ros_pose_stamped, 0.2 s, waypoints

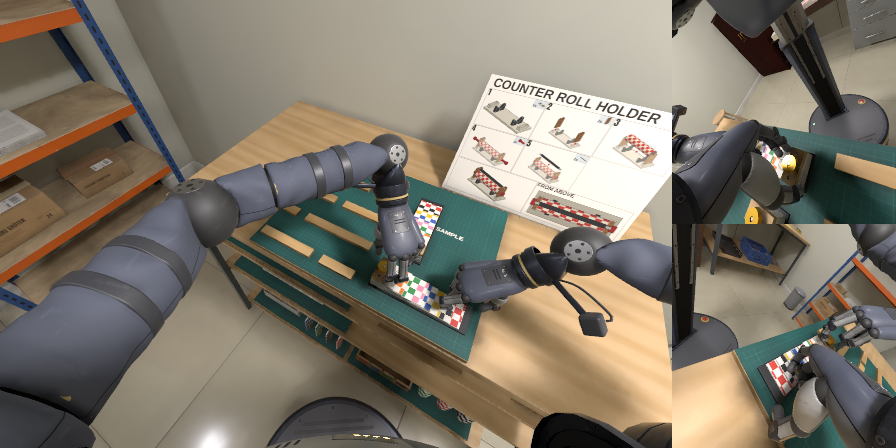R 324 -272 24, 0 2 -100, 8 100 2, 33, tips 15 13 110, 16 80 110, 7 43 74, -10 40 66, -21 39 60. L 409 -123 68, -1 0 -100, 98 21 -1, 48, tips 17 -10 124, 24 -73 125, 6 -73 126, -10 -41 64, -21 -39 59. Base. Head -3 51. Camera 126 -2 560, 63 -4 -78, -6 -100 0
right_pose: {position: {x: 0.3240, y: -0.2719, z: 0.0244}, orientation: {x: -0.042, y: -0.999, z: -0.008, w: 0.000}}
right_gripper: {position: 0.0335}
right_thumb: {thumb_x: 0.0154, thumb_y: 0.0131, thumb_z: 0.1098}
right_index: {index_x: 0.0156, index_y: 0.0798, index_z: 0.1100}
right_middle: {middle_x: 0.0065, middle_y: 0.0434, middle_z: 0.0740}
right_ring: {ring_x: -0.0098, ring_y: 0.0403, ring_z: 0.0662}
right_little: {little_x: -0.0211, little_y: 0.0389, little_z: 0.0597}
left_pose: {position: {x: 0.4093, y: -0.1232, z: 0.0677}, orientation: {x: -0.629, y: -0.777, z: 0.004, w: 0.001}}
left_gripper: {position: 0.0484}
left_thumb: {thumb_x: 0.0165, thumb_y: -0.0096, thumb_z: 0.1242}
left_index: {index_x: 0.0237, index_y: -0.0728, index_z: 0.1252}
left_middle: {middle_x: 0.0061, middle_y: -0.0732, middle_z: 0.1259}
left_ring: {ring_x: -0.0098, ring_y: -0.0408, ring_z: 0.0637}
left_little: {little_x: -0.0212, little_y: -0.0392, little_z: 0.0591}
base: {forward: 0.0000, left: 0.0000, turn_left: 0.000}
head: {pan: -0.059, tilt: 0.891}

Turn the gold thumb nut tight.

right_pose: {position: {x: 0.3230, y: -0.2759, z: 0.0188}, orientation: {x: -0.041, y: -0.999, z: -0.001, w: 0.001}}
right_gripper: {position: 0.0324}
right_thumb: {thumb_x: 0.0154, thumb_y: 0.0132, thumb_z: 0.1098}
right_index: {index_x: 0.0160, index_y: 0.0774, index_z: 0.1117}
right_middle: {middle_x: 0.0066, middle_y: 0.0434, middle_z: 0.0742}
right_ring: {ring_x: -0.0099, ring_y: 0.0398, ring_z: 0.0656}
right_little: {little_x: -0.0208, little_y: 0.0388, little_z: 0.0598}
left_pose: {position: {x: 0.4089, y: -0.1251, z: 0.0677}, orientation: {x: -0.629, y: -0.778, z: 0.003, w: 0.002}}
left_gripper: {position: 0.0375}
left_thumb: {thumb_x: 0.0153, thumb_y: -0.0204, thumb_z: 0.1241}
left_index: {index_x: 0.0244, index_y: -0.0732, index_z: 0.1251}
left_middle: {middle_x: 0.0061, middle_y: -0.0728, middle_z: 0.1254}
left_ring: {ring_x: -0.0099, ring_y: -0.0408, ring_z: 0.0650}
left_little: {little_x: -0.0208, little_y: -0.0393, little_z: 0.0592}
